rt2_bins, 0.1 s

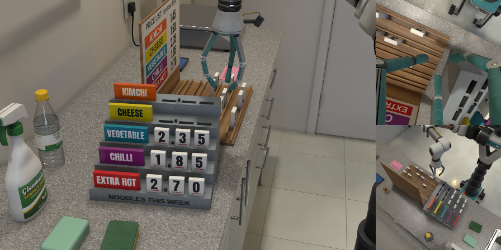R 437 -258 181, 2 2 -100, 12 99 2, 41, tips 0 -27 199, 24 14 199, -23 13 200. Base. Camera 227 921 728, 22 -84 -49, -97 -26 0

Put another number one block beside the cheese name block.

0 127 110 122 129 127 142 195 128 128 128 128 128 128 128 128 128 128 128 128
